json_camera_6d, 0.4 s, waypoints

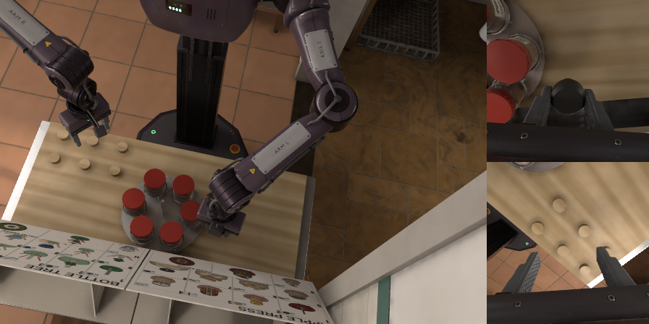R -393 -75 1268, -13 42 90, -76 54 -36, 73. L -66 174 1274, -13 43 90, 93 36 -4, 40. Base. Camera 2227, 13 -42 -90
{"right": {"position": [-0.393, -0.075, 1.268], "rotation": [0.640, 0.726, -0.250, -0.757, 0.543, -0.363], "gripper": 0.073}, "left": {"position": [-0.066, 0.174, 1.274], "rotation": [0.339, -0.830, 0.444, 0.932, 0.359, -0.040], "gripper": 0.040}, "base": [0.000, 0.000, 0.000]}

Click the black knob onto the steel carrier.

{"right": {"position": [-0.393, -0.075, 1.267], "rotation": [0.640, 0.727, -0.249, -0.757, 0.542, -0.364], "gripper": 0.073}, "left": {"position": [-0.161, 0.105, 1.245], "rotation": [0.340, -0.830, 0.442, 0.932, 0.361, -0.038], "gripper": 0.027}, "base": [0.000, 0.000, 0.000]}
